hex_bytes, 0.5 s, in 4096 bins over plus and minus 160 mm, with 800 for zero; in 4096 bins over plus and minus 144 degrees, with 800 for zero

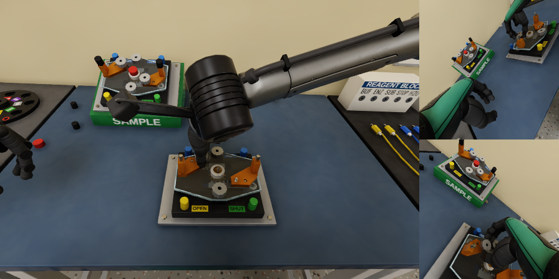R 1 298 276, 0 100 2, 1 -2 100, 25, tips 15 27 124, 24 67 125, 6 66 125, -11 43 56, -22 42 51. L -287 270 183, 0 100 0, -41 0 -91, 21, tips 15 -28 125, 24 -65 126, 6 -64 126, -10 -40 66, -22 -39 60. Base. Head -16 32. Camera 380, 4 69 73, 100 -6 0

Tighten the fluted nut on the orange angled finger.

7F280180480280F518B218037F380080080080080081080080A7D885A8007EB83C800800800800800800C6F800800800800800800800800800800800800800800800800800800800800
